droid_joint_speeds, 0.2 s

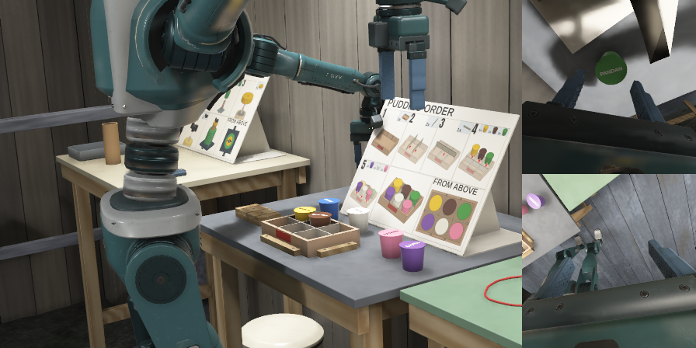R joints -11 114 21 122 -65 85 -142, 340 -339 1174, 0 0 -100, 0 -100 0, 110. L joints 67 41 -81 41 -96 73 62, 563 438 879, -1 0 -100, -89 46 0, 68. Torso joints 499. Base. Camera -132 -1571 1367, 19 96 -22, 98 -21 -6

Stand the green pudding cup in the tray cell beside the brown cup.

[0.00, 0.00, 0.00, 0.00, 0.00, 0.00, 0.00, 0.00, -0.01, -0.01, 0.00, -0.01, 0.00, -0.01, 0.00, 0.38, 0.000, 0.000, 0.000, 0.00]
